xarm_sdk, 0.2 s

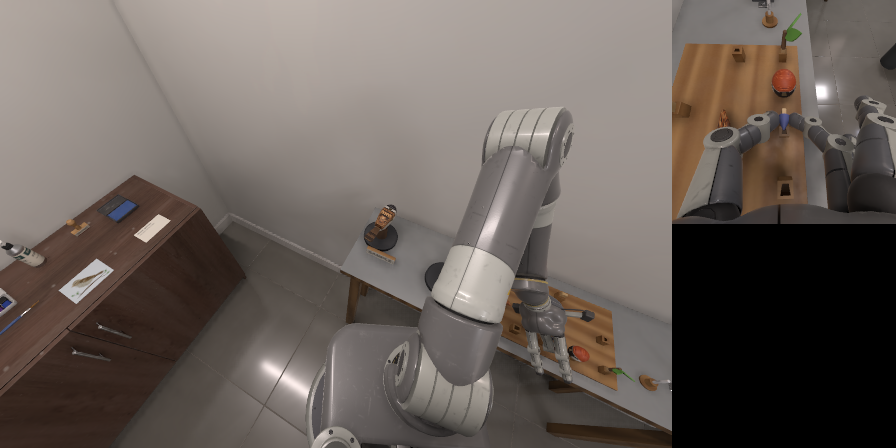R 215 -462 913, -32 -62 -72, -89 46 1, 10, tips 0 -18 175, 30 100 175, 0 15 178, -30 100 175. Base. Camera 13 162 1720, 57 4 -82, 7 -100 0
arm.set_servo_cartesian([215.0, -462.0, 913.3, 179.5, -44.1, -117.0])
arm.set_gripper_position(55)
arm.move_thumb(0.0, -17.9, 175.1)
arm.move_index(30.3, 99.7, 174.6)
arm.move_middle(0.0, 15.3, 177.5)
arm.move_ring(-30.3, 99.6, 174.7)
base.move(0.0, 0.0, 0.0)

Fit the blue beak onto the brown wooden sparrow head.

arm.set_servo_cartesian([213.0, -464.8, 908.9, 178.3, -49.7, -114.7])
arm.set_gripper_position(0)
arm.move_thumb(0.0, -12.1, 172.9)
arm.move_index(30.3, 99.5, 174.8)
arm.move_middle(0.0, 4.9, 173.5)
arm.move_ring(-30.3, 99.4, 174.8)
base.move(0.1, 0.0, 0.0)
